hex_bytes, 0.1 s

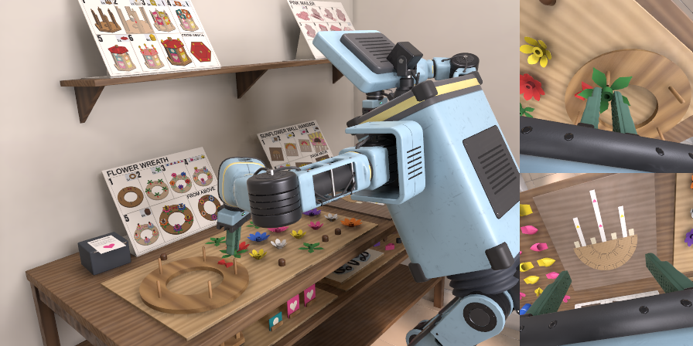R 429 315 1733, 0 100 0, -69 0 -72, 110. L -106 501 1119, -14 99 6, -41 0 -91, 17. Base. Camera 600, -2 26 97, 100 6 0

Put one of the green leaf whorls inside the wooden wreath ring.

80080080080080080000080E805811800800800EF6800800800
